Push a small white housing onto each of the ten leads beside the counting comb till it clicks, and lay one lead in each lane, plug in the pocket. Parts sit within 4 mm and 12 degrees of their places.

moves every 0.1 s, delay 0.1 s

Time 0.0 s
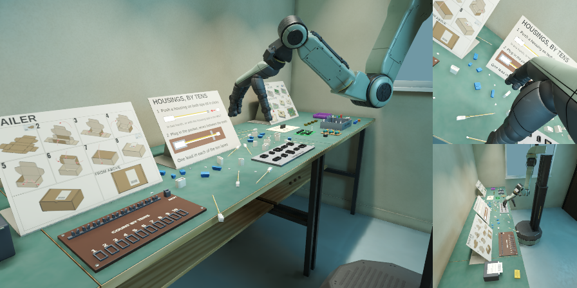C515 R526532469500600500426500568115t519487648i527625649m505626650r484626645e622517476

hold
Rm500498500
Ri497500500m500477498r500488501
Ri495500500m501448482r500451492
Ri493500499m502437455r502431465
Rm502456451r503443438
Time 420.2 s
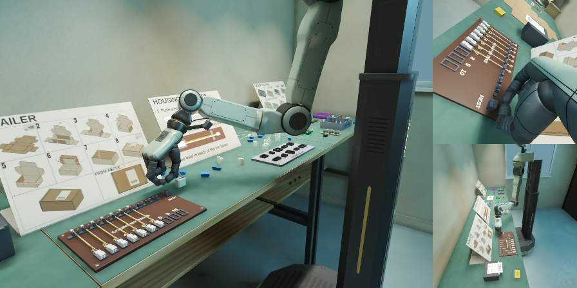C515 R460581447501600500426501433000t522545628i525565631m508554576r487551568e563539480

hold
R501501499
R504503495
R507505491
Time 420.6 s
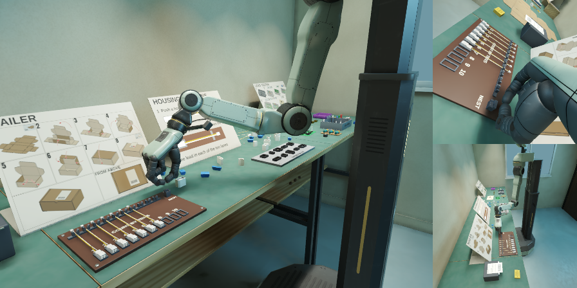C515 R460581447500600500425500433000t522545628i525565631m508554576r487551568e563539480

R507505490
R506505491
R504506494
R501507499
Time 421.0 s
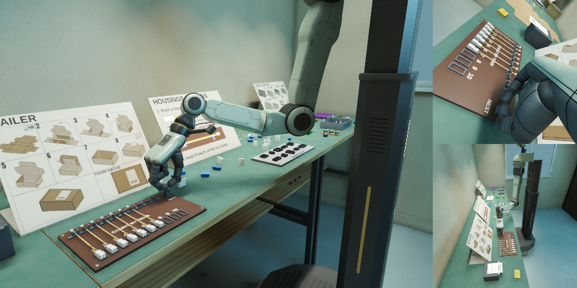C515 R463583443500600500426500433000t522545628i525565631m508554576r487551568e566539480

R499505501
R498502502
hold
hold
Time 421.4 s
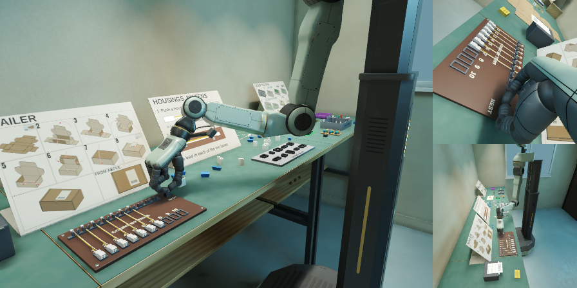C515 R463585443500600500426500433000t522545628i525565631m508554576r487551568e566539480

hold
Rt500503499i500497498
Rt499500500i500499500
Rt500499500i500501500
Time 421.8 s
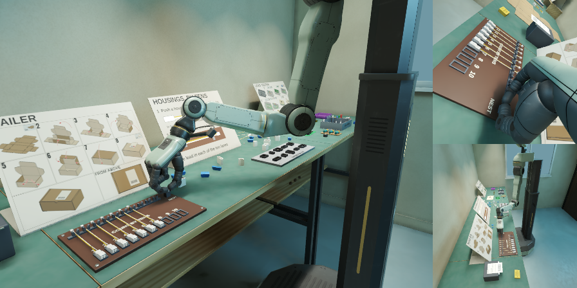C515 R462585443500600500426500433000t522545629i525565631m508554576r487551568e566539480

hold
Rt501498500i500502500
Rt500496500i499506500m500499506r500498505
Rt500497500i499505500m500498509r500497507
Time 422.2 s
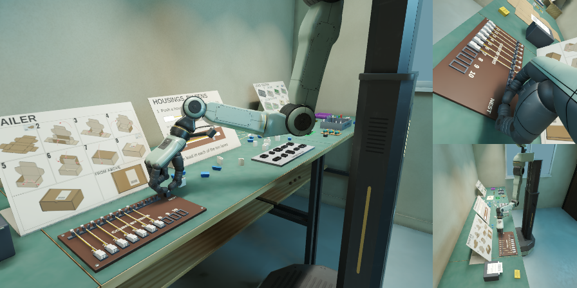C515 R462585443500600500426500433000t523544629i525567631m508553576r487551568e566539480

Rm500498509r500498508
Rm500500503r500500506
Rm500500503r500501505
Rm500500503
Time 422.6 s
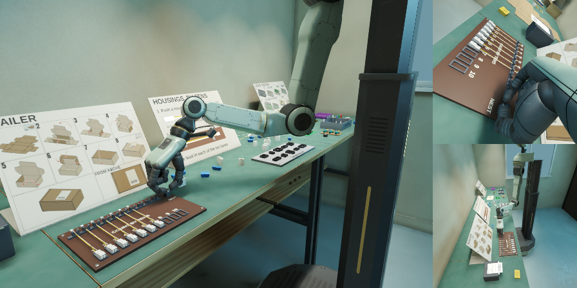C515 R462585443500600500426500433001t522541629i524571631m508551585r487548577e566539480

Rm500500503
R500499500m500501502
R500496500m500501502
R500488500
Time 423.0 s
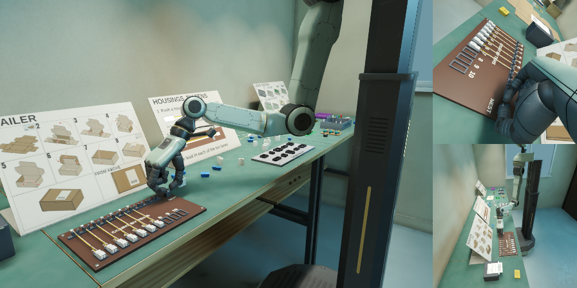C515 R462585443500600500426500433001t522541629i524572631m508552588r487549580e566539480

R500478500
R500465500
R500453500
R500445500
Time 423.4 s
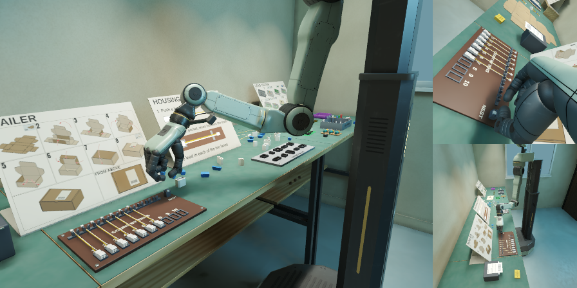C515 R463573443500600500425500433001t522541629i524572631m508552590r487549580e564539480

R500441500
R503444509501502499500
R508452525500505499500
R514467540500509499500
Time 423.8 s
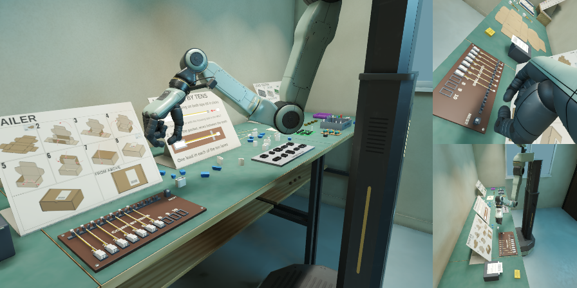C515 R464548446499600500424500435001t522541629i524572631m508552590r487549580e556537479

R519485551500511499500
R522497557500512499500
R522500558501513500500
R522501558501513499500
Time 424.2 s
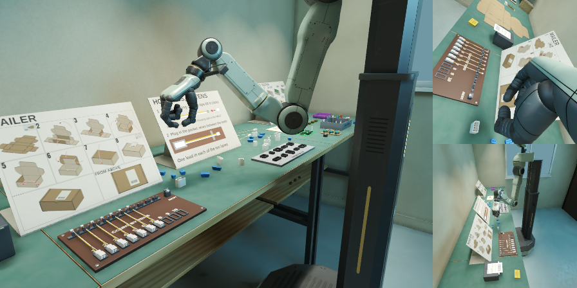C515 R473542468499600499414499449001t522541629i524572631m508552590r487549580e562539483

R522501558501513499500
R522501558501513499500
R522501559501513499500
R521501558501513499500
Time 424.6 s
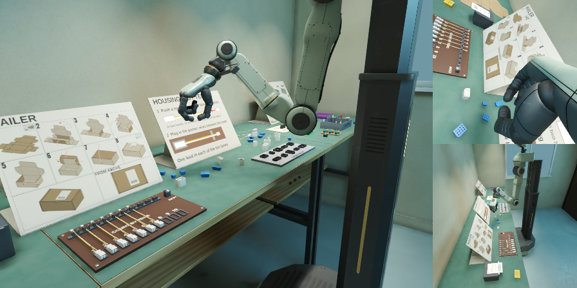C515 R483542493499600499406499467001t522541629i524572631m508552590r487549580e572540486

R521501558501513499500
R522500558501513499500
R522500559502513499500
R522501558502513499500
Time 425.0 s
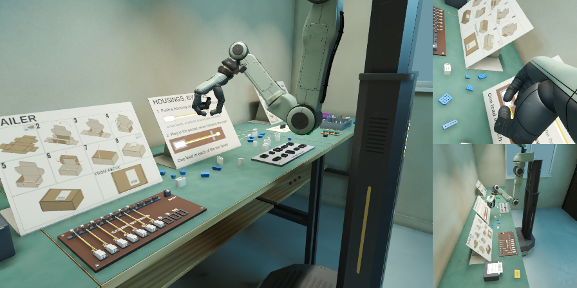C515 R494541518498600499401498486001t522541629i524572631m508552590r487549580e575540488

R522501558501513499500
R522500558501513499500
R522500559501513499500
R522501559501513500500
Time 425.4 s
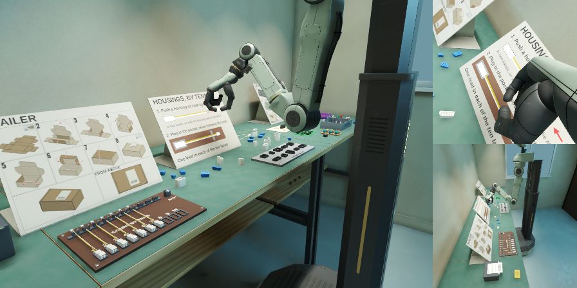C515 R504541543498600499400499506001t522541629i524572631m508552590r487549580e574540493

R521501559502513500500
R522500559502514499500
R522500558501514499500
R521500558501513499500
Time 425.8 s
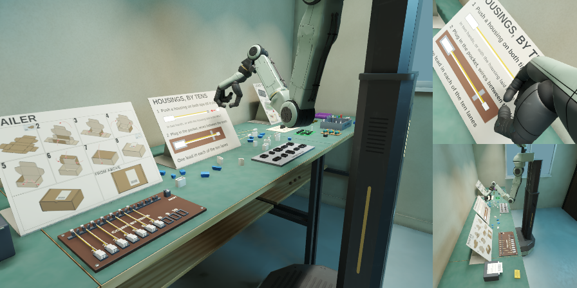C515 R515541569498600500403498526001t522541629i524572631m508552590r487549580e573538503

R521500559501513499500
R522500559501513500500
R523500559501513500500
R522502559502513499500
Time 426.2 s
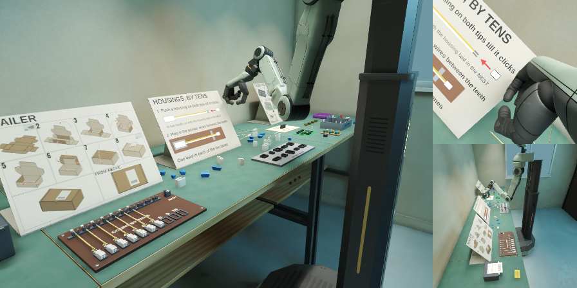C515 R525541594498600500410498544001t522541629i524572631m508552590r487549580e573535516

R522505558502513499500
R519517549501512500500
R513537534501509500500
R507552519502505500500
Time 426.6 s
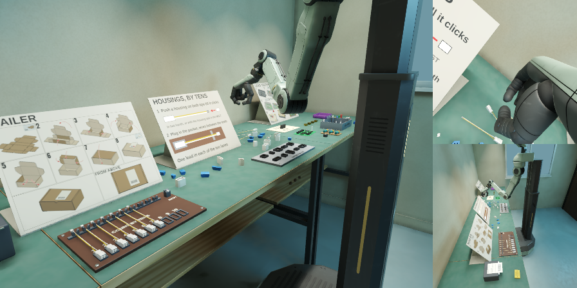C515 R534547617498600500419499559001t522541629i524572631m508552590r487549580e575530528

R503560507
R501559501
R500555500
R500545500
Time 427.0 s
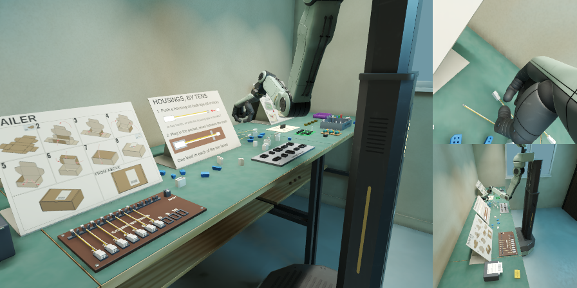C515 R536572620498600500421499561001t522541629i524572631m508552590r487549580e576532523

R501533499
R501520499
R500509499
hold
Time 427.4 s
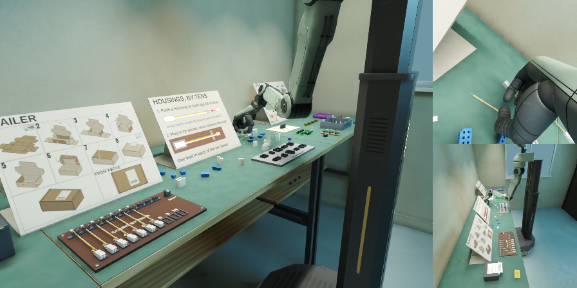C515 R536584620498600501421498561001t522541629i524572631m508552590r487549580e577534520

hold
hold
R500508500500501500500
R500516501
R500517500
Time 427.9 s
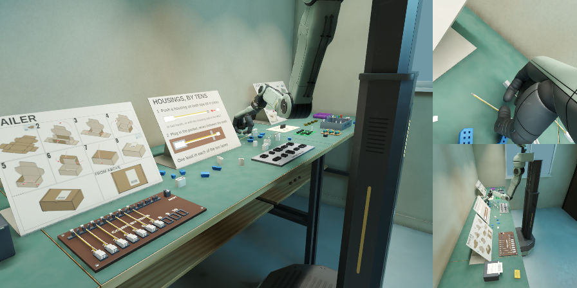C515 R536586620498600501421498562001t522541629i524572631m508552590r487549580e577534520

R500513500
R500508500
hold
hold
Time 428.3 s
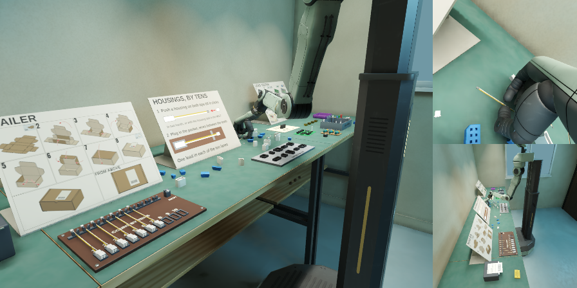C515 R536592620498600501421498562001t522541629i524571630m508552590r487549580e577534520

Rt500502500i500499500
Rt500505500i501495500
hold
Rt500504500i501495500
Rt500503500i500496500
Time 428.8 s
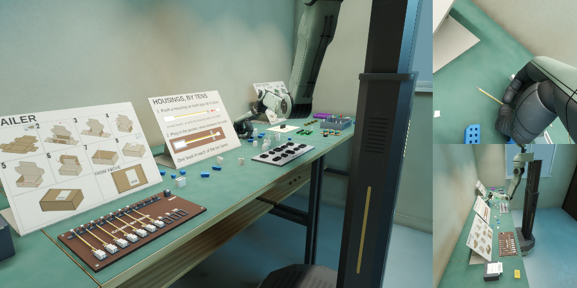C515 R536592620498600501421498562000t522545629i525567630m508552590r487549580e577534520

Rt500503500i500496500
Rt500501500i499500500
Rt500502499i500498499m500500499r500500499
Rt501503498i501497498m500500497r500500497
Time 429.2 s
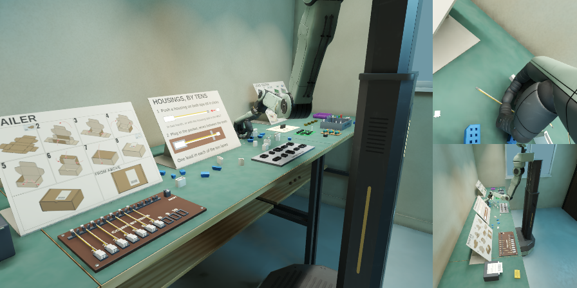C515 R536592620498600501421498562000t522548629i525564630m508552590r487549580e577534520

Rm500499496r500500496
Rt500502499m500500496
Ri500497499m500500496r500500497
R500498500r500501497
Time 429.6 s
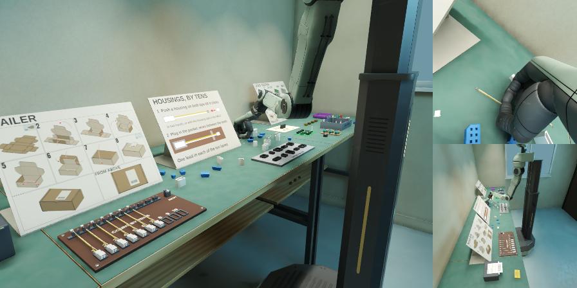C515 R536592620498600501421498562000t523549628i526563630m508552586r487549576e577534520

R500487500m500501497
R500474499
R502462495
R506455487499500499500
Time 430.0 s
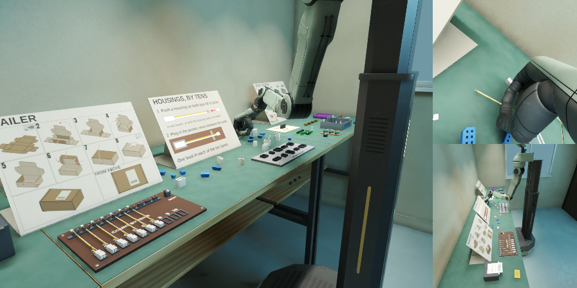C515 R536586620498600502421498562000t522548628i525563630m508553582r487550573e577534519

R510460472498500498500
R511470457498500498500
R502480447498502498500
R491486443497504497500
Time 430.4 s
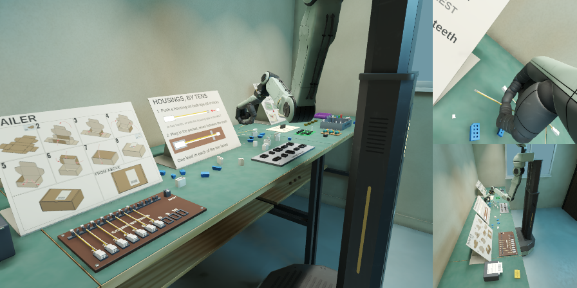C515 R539569608500600501422500562000t522548628i525563630m508553581r487550573e578537511

R484490443497505497500
R480492443498505497500
R478494443498505497500
R477497445497506497500
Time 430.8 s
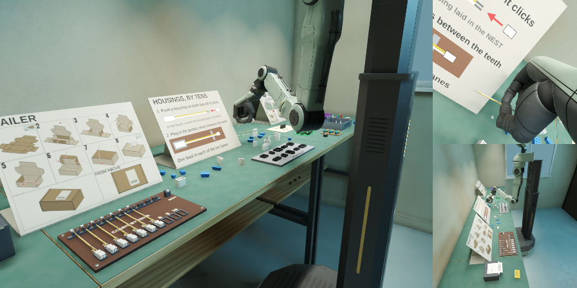C515 R532564583504600499427504568000t522548628i525563630m508553581r487550573e579540492

R477500449497506498500
R477502453498506499500
R478503456498506499500
R479503458498505499500
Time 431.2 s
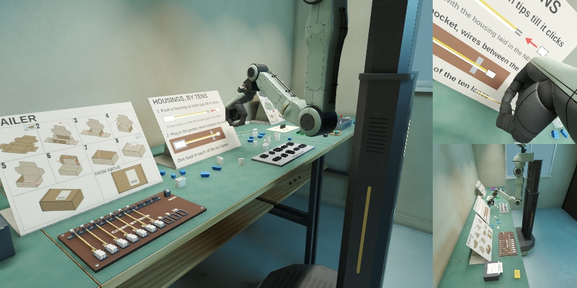C515 R522563560507600496434508575000t522548628i525563630m508553581r487550573e585541480

R479503459499505499500
R479504459499506499500
R480504460498505499500
R481504461498505500500
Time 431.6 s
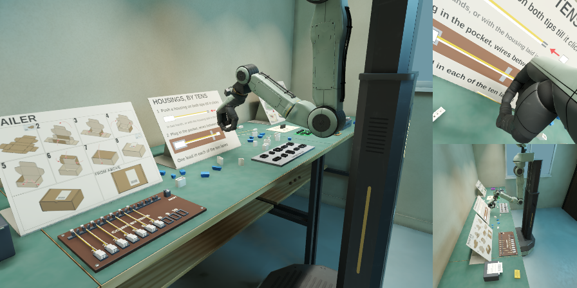C515 R512564542509599494441510580000t522548628i525563630m508553581r487550573e590540477

R483504460498505500500
R484505459499504500500
R486507458499504500500
R488508458499504500500
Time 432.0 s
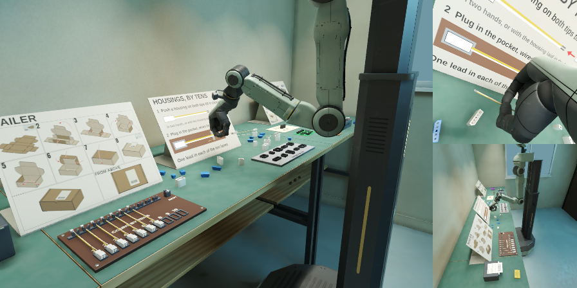C515 R503566524509599493448511584000t522548628i525563630m508553581r487550573e592540479

R490508458500504500500
R491509457501504501500
R492510456500503501500
R494511455500503501500
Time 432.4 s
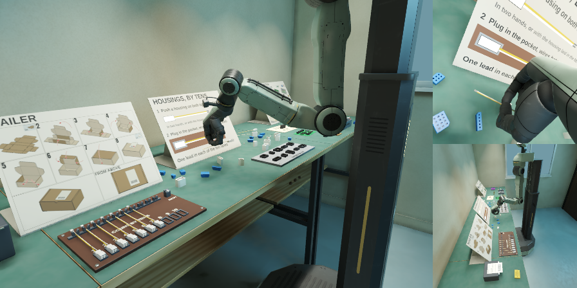C515 R498570505508600494453509588000t522548628i525563630m508553581r487550573e592540482

R496511454501503501500
R498511453501502501500
R501512453501502502500
R505514452501502502500
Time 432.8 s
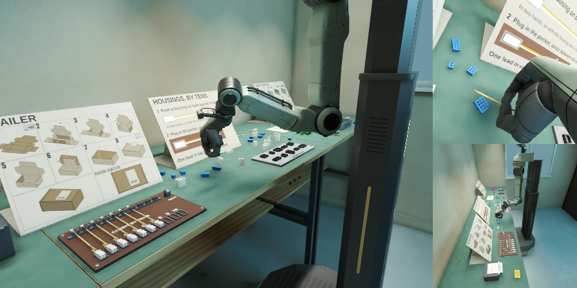C515 R495574485505600497457505590000t522548628i525563630m508553581r487550573e588541484

R507514453501502502500
R507513454501502502500
R506511460501501502500
R504509470500500501500
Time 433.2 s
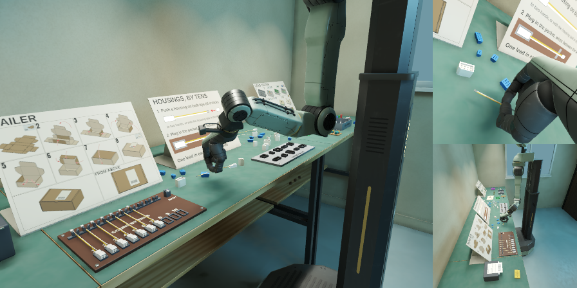C515 R497580464501600501460499592000t522548628i525563630m508553581r487550573e584541483

R503506481
R501502492499500499500
hold
hold
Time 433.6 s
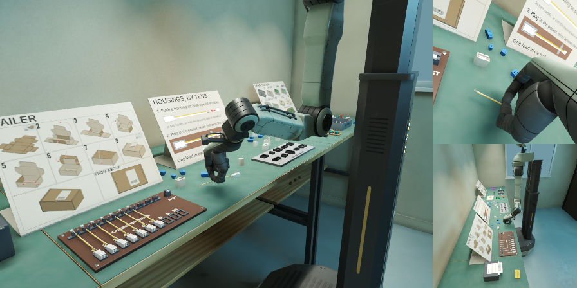C515 R498583455499600502461498592000t522548628i525563630m508553581r487550573e580541481

R500510501499501500500
R500519500500502500500
R500520500500503500500
R500516500
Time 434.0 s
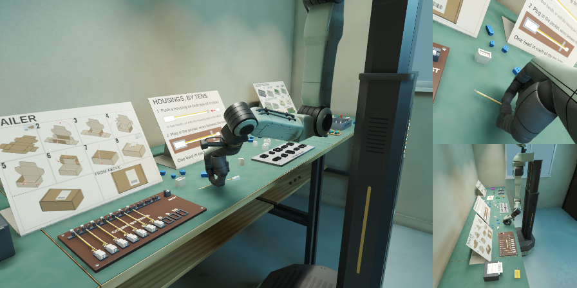C515 R498587455500600502462498593000t522548628i525563630m508553581r487550573e581541481

R500509501
hold
hold
hold
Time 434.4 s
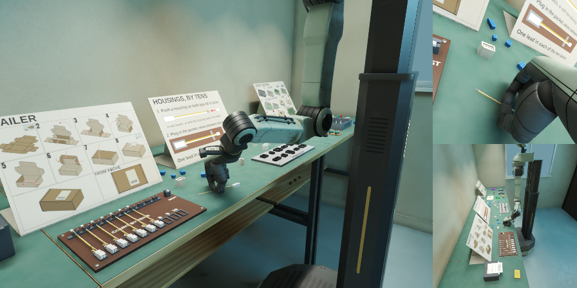C515 R498592455500600502464498593000t522548628i525563630m508553581r487550573e581541481

hold
Rr500500499
Rt500501500i500499500r500500499
Rt500499500i500501500r500500501
Rr500500501
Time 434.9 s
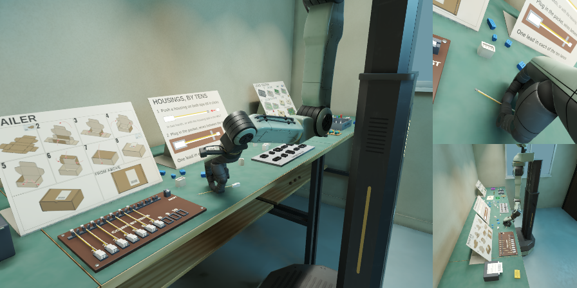C515 R498592455499600501464498593000t522548628i525563630m508553581r487550572e581541481

Rt500498500i500502500
hold
Rt500496500i499505500m500500502r500499502
Rt500493500i499508500m500499504r500499504
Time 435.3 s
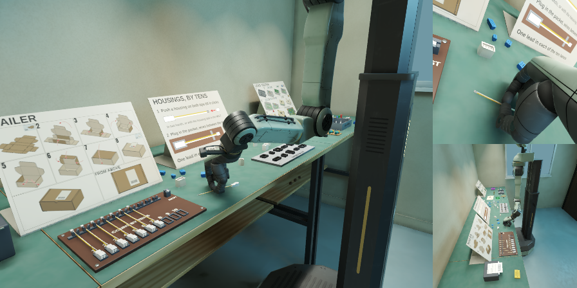C515 R498592455499600501464498593000t522547628i525564630m508553581r487550573e581541481

Rt500493500i499508500m500499506r500499505
Rt500496500
Rr500500502
Rm500501502r500500501
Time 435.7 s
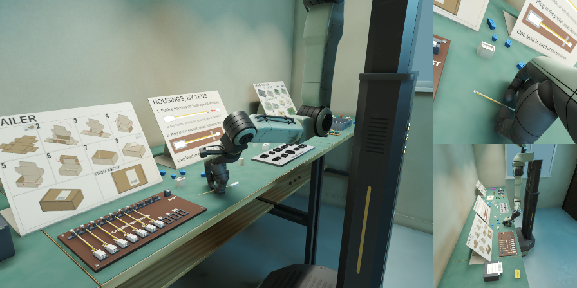C515 R498592455499600501464498593004t522540629i524573630m508552587r487549578e581541481

Rr500500501
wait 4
R500497500
R500493500
R500484500
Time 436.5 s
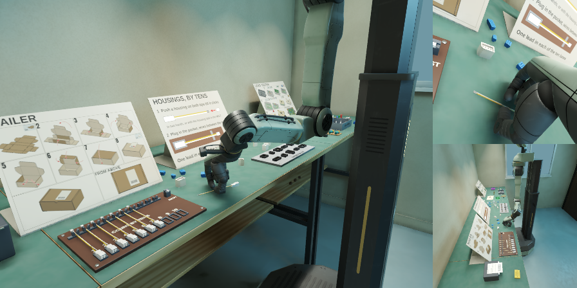C515 R498591455499600501464498593005t522539628i524574630m508553589r487549579e581541481

R500478499500497500500
R497483498500487500500
R495493498500476500500
R494498498500471500500
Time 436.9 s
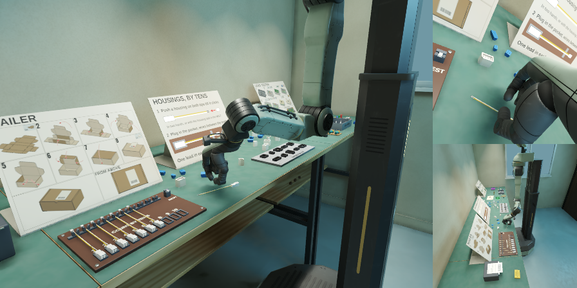C515 R497583455499600501451499587005t522539628i524574630m508553589r487549579e582541482

R494499497500471500500
R494500497500471501500
R494500497499470501500
R494500498499471501500
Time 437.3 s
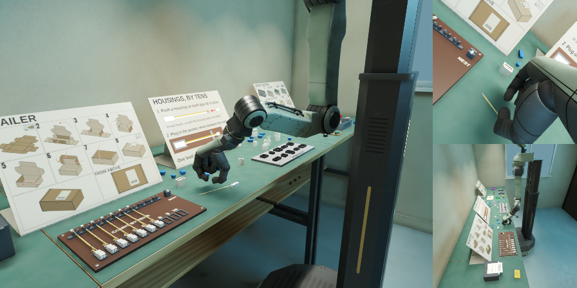C515 R495583454499600501418499557005t522539628i524574630m508553589r487549579e590540488

R494500498499471501500
R494500497500471501500
R494500497500472501500
R494501498499473501500
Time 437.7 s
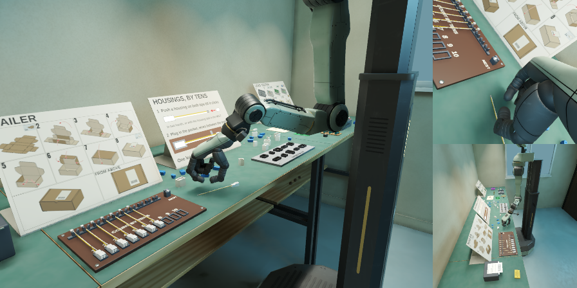C515 R492583452499600501401499516005t522539628i524574630m508553589r487549579e598539491

R494500498499474501500
R494500498499474500500
R494500498499475500500
R494500498499475500500
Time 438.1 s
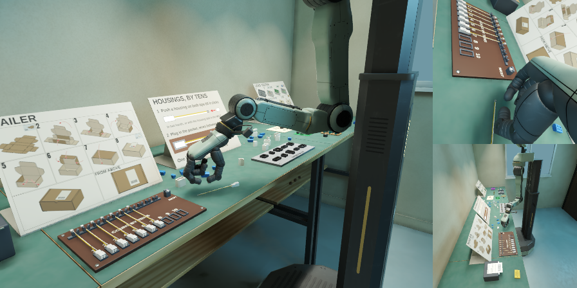C515 R489583451499600500403499476005t522539628i524574630m508553589r487549579e600539488

R494500498499474500500
R494500498500473500500
R493500497500472500500
R494501497500472500500
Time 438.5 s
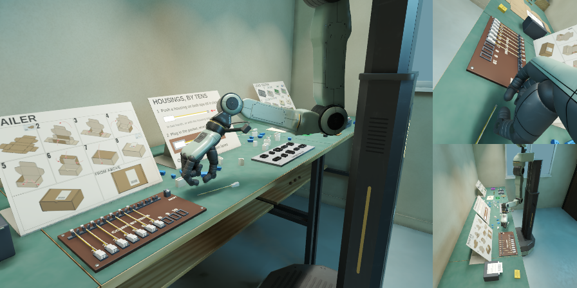C515 R486583450499600499421498439005t522539629i524574630m508553589r487549579e594540484

R493500498500471500500
R493500498500471499500
R493500498500471499500
R494500497500471499500
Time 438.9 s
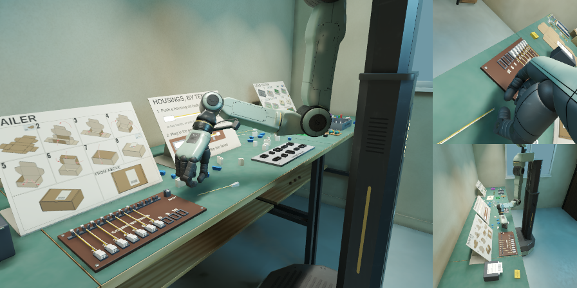C515 R483583449499600499455498411005t522539629i524574630m508553589r487549579e580541483

R493500497500471499500
R493500497500471499500
R493500498500471499500
R494501498500472499500
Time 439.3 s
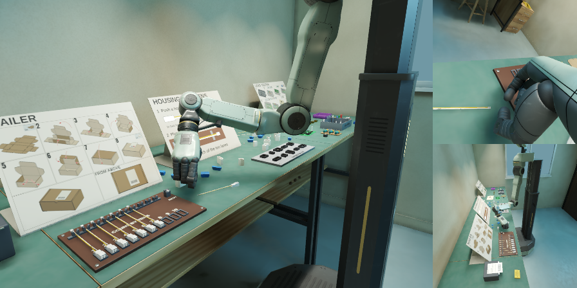C515 R480583448499600498499498400005t522539629i524574630m508553589r487549579e563539482

R495504498500477499500
R496505498500483500500
R498503499500491500500
hold
